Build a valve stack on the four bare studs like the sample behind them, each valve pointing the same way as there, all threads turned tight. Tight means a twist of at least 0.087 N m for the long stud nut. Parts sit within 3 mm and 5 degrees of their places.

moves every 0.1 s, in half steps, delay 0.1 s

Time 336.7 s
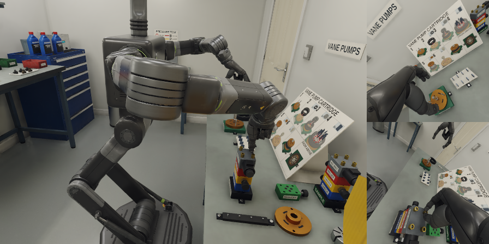C524 R563589400500600500537500593000t512538624i517556626m507545562r490543556l478541551e493524336 L570570506500600500401500511073t515497625i523410626m506409626r490460566l478461559e526529585

R500498498500524500500t514529485
R499498498498524500500
R499498498500524500500
R500498498500524500500e488486497
R503498497499524498500t509528486
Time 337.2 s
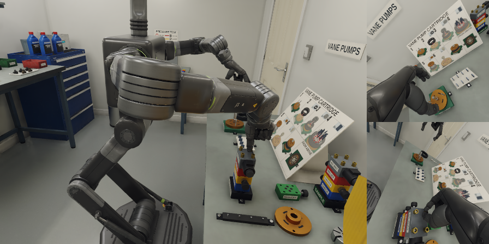C524 R562589401500600501554499584000t525550619i517552625m507545562r490543556l478541551e490523335 L570570506500600500401500511073t515497625i523410626m506409626r490460566l478461559e526529585

R502498492498524500500t494514493i505473485
R501498488498524500500t491508497
R501498488500520500500
R501498488499512498500t492509496i505475486
Ri505474486
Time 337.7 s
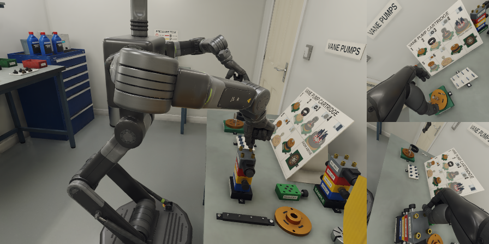C524 R563589402500600501567500574000t527555617i517550624m507545562r490543556l478541551e489522335 L570570506500600500401500511073t515497625i523410626m506409626r490460566l478461559e526529585

Rt492509495
R499500498500500500500t491505498i504478489m500501499r500501498l500501499
Rt490497501i502486495m500501498l500501498
Rt490490504i500495499m500501497r500501498
Rt490486504i499500501m500500499l500500499
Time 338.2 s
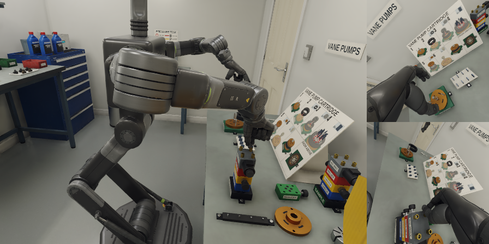C524 R563589402500600501568499574000t527553618i517550625m507546561r490544555l478542549e489521335 L570570506500600500401500511073t515497625i523410626m506409626r490460566l478461559e526529585

Ri499500500m500499503r500499502l501499502
R498498500500500500500m500498506r500498504l501498504
Rt493494501m500499506r500498504
Rt497497500i499499499r500499503l501499503
R500500498m500500502r500500502
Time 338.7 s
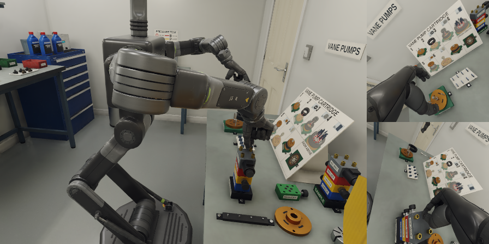C524 R562589402500600501568499574000t520541621i517552625m507544566r490542559l478540553e489521335 L570570505500600500401500511073t515497625i523410626m506409626r490460566l478461559e526529585

hold
R500498500m500500501r500500501l500500501
hold
Ri499498500
Rt498500501
hold
Rt498499501i499500500m500500501r500499501l501500501
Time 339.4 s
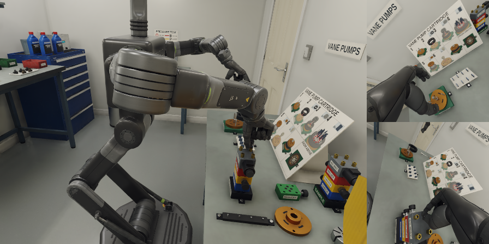C524 R562588402500600501568499574000t519540622i516552626m507544568r490542560l478540555e489521335 L570569506500600500401500511073t515497625i523410626m506409626r490460566l478461559e526529585

Rt497495501i497508502m499499504r500500502l501499502
Rt498492501i497512502m499500505r500501503l500499504
Rt497491501i498509500m500500505r500501503l500499504
Rt496493501i498506499m500500503r500500502l500500502
Ri499504499l500500501
Rt499499501r500499501
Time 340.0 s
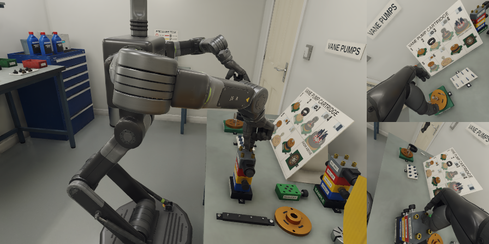C524 R562589402500600501568499574006t517531623i515559627m506544574r490542564l478539559e489521335 L570569505500600500401500511073t515497625i523410626m506409626r490460566l478461559e526529585

R498498501t500501500
Rt500501500r500499501
Rt500501500r500499501
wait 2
R500498498
R501498496
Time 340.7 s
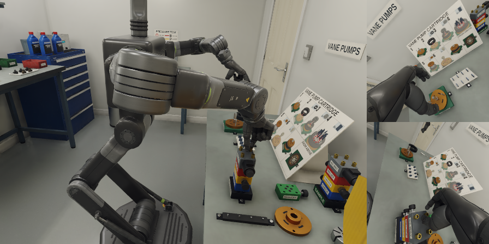C524 R562589402500600501567499574008t515531624i515563626m506544574r490540566l478539559e489521335 L570569505500600500401500511073t515497625i523410626m506409626r490460566l478461559e526529585

R501490496
R499482498
R498476500
R498474501
R500480502
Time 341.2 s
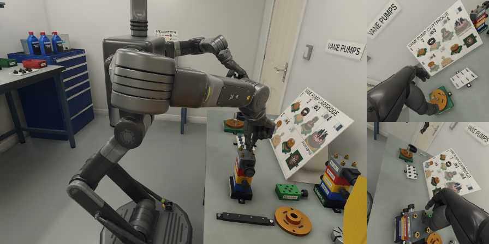C524 R562586401500600501568499574008t515531624i515563626m506544574r490540566l478539559e488521335 L570569505500600500401500511073t515497625i523410626m506409626r490460566l478461559e526529585

hold
hold
hold
R500498500500480500500
R500498500500458500500
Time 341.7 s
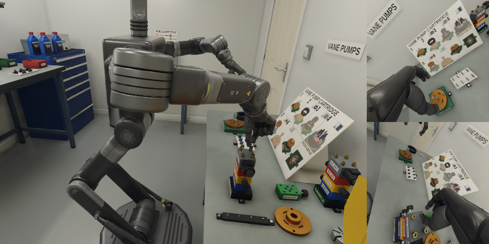C524 R563584401500600501565499576008t515531624i515563626m506544574r490540566l478539559e488521335 L570569505500600500401500511073t515497625i523410626m506409626r490460566l478461559e526529585

R500500500498432500500
R500500500498412501500
R500500500500398502500
R500498500502394500500
R498498500500392500500
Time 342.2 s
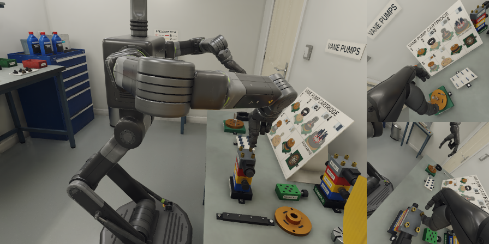C524 R563584401499600500500500600008t515531624i515563626m506544574r490540566l478539559e500524340 L570570505500600500401500511073t515497625i523410626m506409626r490460566l478461559e526529585

R498498500500390500500
R498500500500390500500e583498559
R498500500500390500500
R498500500498392500500e569484564
R498502500498392500500
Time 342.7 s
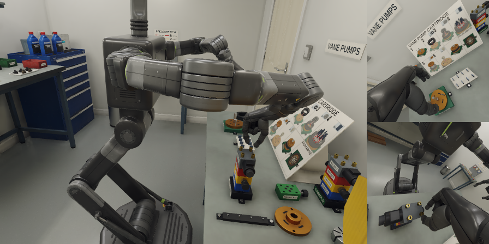C524 R563584401500600501422499562008t515531624i515563626m506544574r490540566l478539559e519525353 L571570505500600500401500511073t515497625i523410626m506409626r490460566l478461559e526529585

R499502498498392500500e550486557
R499504498498394500500
R499510498498402500500
R498516500498414500500e525490535
R498518500500440500500e517490525
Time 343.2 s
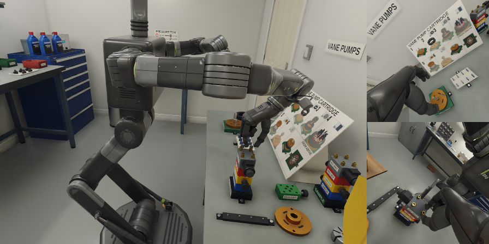C524 R563587400500600500401500484008t515531624i515563626m506544574r490540566l478539559e528523364 L570570506500600500401500511073t515497625i523410626m506409626r490460566l478461559e526529585

R498514500500462500500e509492514
R499510498500482500500
hold
R498498500
Ri500500499
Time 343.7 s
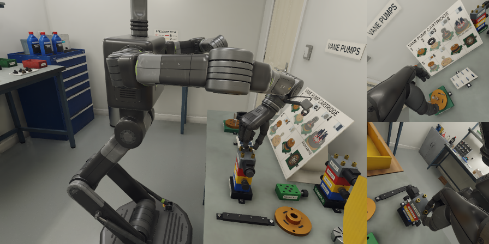C524 R563589401500600500406500467007t515531624i515562625m506544574r490540566l478539559e529522366 L570570506500600500401500511073t515497625i523410626m506409626r490460566l478461559e526529585

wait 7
R499498498500494500500t500503501i500496501
R497498497500486500500
R496498499500482500500t499504500i500494500
R496498499502482500500t500506500i501492499
R498500500t500506500i501492499
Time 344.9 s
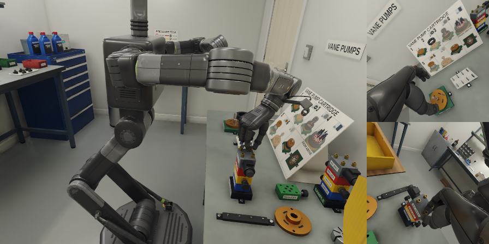C524 R563589400500600500409500459002t515534625i516558626m506544574r490540566l478539559e529522366 L570570506500600500401500511073t515497625i523410626m506409626r490460566l478461559e526529585

Rt500505499i501492498
Rt502516493i504482492m500500498r500500498l501500498
Rt503527487i506472485m500500497r500500497
Rt504530485i506469482m500500497r500500497l501501497
Rt504530486i504469483m500500497r500500497
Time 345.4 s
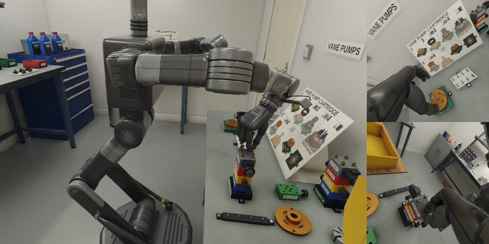C524 R562589400500600500410500456000t515536624i518555626m506544572r490540564l479539557e529522366 L570570506500600500401500511073t515497625i523410626m506409626r490460566l478461559e526529585

Rm500500497r500500497l501501498
Ri506470484m500500497r500500497l500500498
Rt506530486m500500497r500500497l500500498
R498498500500504498500
R498498500500512498500m500500497r500501497l500501498
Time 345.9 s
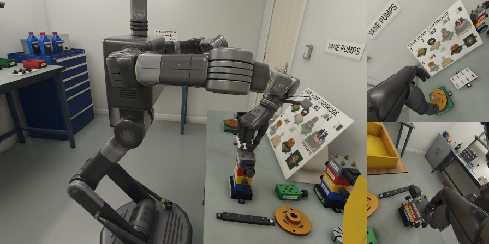C524 R563589400499600500410500456000t514537624i516555626m506544567r490540559l479540554e529522366 L570570506500600500401500511073t515497625i523410626m506409626r490460566l478461559e526529585

R498498500500520500500
R500498500500522500500m500500497l500501498
R500498502500524500500
R498498501500524498500t508530486m500501498r499501499l500501499
R498498501500524498500e497498495
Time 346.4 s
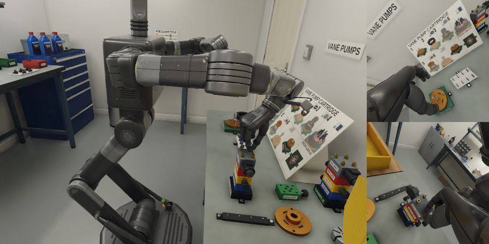C524 R563589400500600500404500471000t512537624i517555626m506544564r490541557l478541551e529524365 L570570505500600500401500511073t515497625i523410626m506409626r490460566l478461559e526529585

R498498501500522500500
R500498502500518500500t509530486r500502499
hold
hold
hold
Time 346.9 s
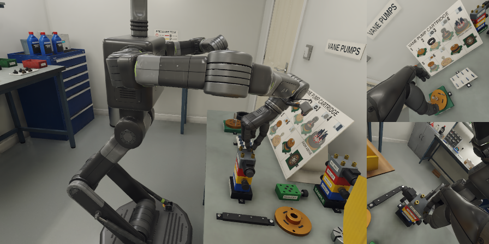C524 R563589400500600500401500485000t512537624i517554626m506545563r490543556l478542551e528523364 L570570505500600500401500511073t515497625i523410626m506409626r490460566l478461559e526529585

Rt511530486
hold
hold
hold
R500498500500510498500
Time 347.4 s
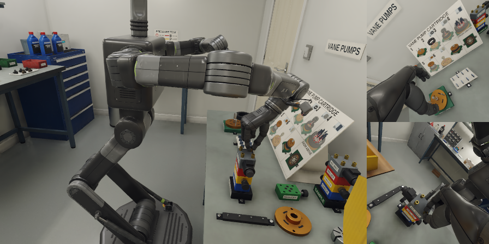C524 R563589400500600500401500485000t513537624i517555626m506545563r490543556l478542551e528523364 L570570505500600500401500511073t515497625i523410626m506409626r490460566l478461559e526529585

R500498500500518498500
R500498500500522500500
R500498502500522500500t511530486i505470485
hold
hold
